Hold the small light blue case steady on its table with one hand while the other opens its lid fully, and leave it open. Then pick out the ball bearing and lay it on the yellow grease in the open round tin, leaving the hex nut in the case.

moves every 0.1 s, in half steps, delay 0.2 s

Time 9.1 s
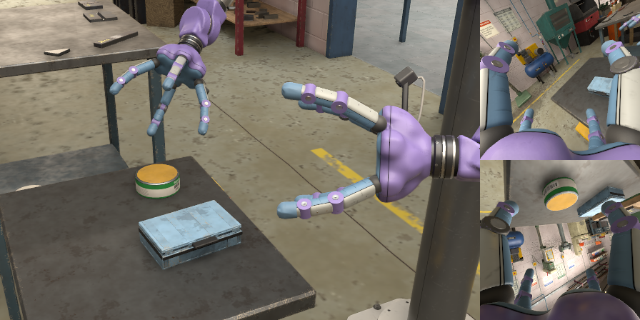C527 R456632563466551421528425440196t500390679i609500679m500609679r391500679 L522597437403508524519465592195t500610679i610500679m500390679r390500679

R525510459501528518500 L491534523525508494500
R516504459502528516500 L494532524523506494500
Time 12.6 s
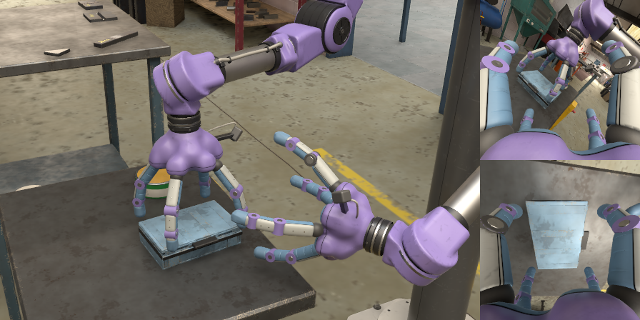C527 R477658489503600496477496403178t500401679i598500679m500598679r402500679 L515635469414495551513402512195t500610679i610500679m500390679r390500679

R499538502t500505500i489500500m500489500r511500500
R500526500t500506500i489500500m500489500r497500500
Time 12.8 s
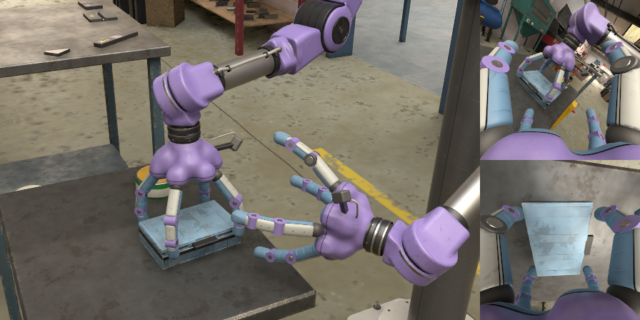C527 R477662489503600496476496403171t500404679i594500679m500594679r405500679 L515635469414495551513402512195t500610679i610500679m500390679r390500679

R500512500t500507500i497500500m500501500
Rt500503501i491500501m499491501r512501501
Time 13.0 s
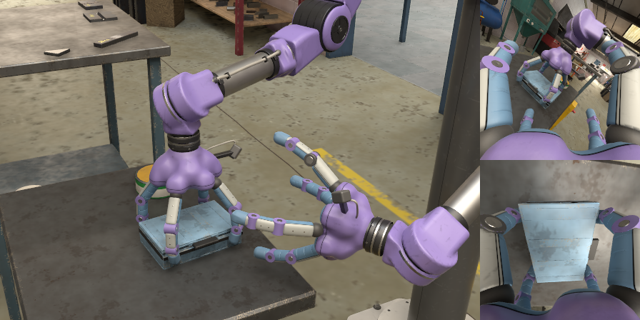C527 R477666489502600495476496403161t500408679i587500679m501588679r410499679 L515635469414495551513402512195t500610679i610500679m500390679r390500679

Rt500515502i475499500m499474500r533501500
Rt500526501i458498496m499456496r548500496
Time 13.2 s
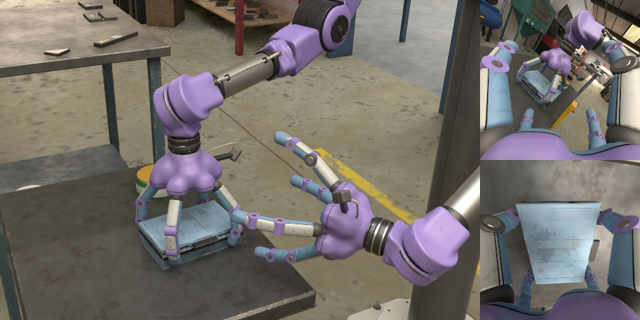C527 R477666489503600496477496403160t500409679i587501679m501588679r406499679 L515635469414494551513402512195t500610679i610500679m500390679r390500679

Rt500529500i455498495m498456495r546501496
Rr545503496
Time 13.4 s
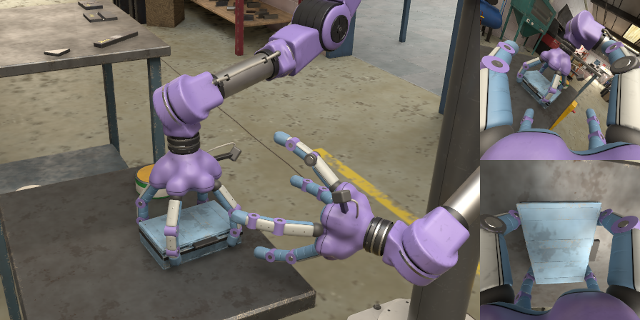C527 R477666489503600496477496403156t500410680i585501679m501585679r412499679 L515635469414494551513402512195t500610679i610500679m500390679r390500679

Rr543504496
Ri457496495
Rr543505496
R504504499500500500500i457495495
